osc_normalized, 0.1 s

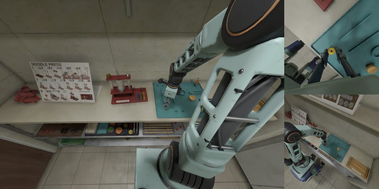R 387 -31 71, 0 -1 -100, 92 -40 0, 28. Base. Camera -2 136 616, 65 1 -76, 2 -100 0

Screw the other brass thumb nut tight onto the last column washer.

[0.083, 0.095, 0.071, 0.004, -0.002, 0.103, 0.67, 0.000, 0.000, 0.000]
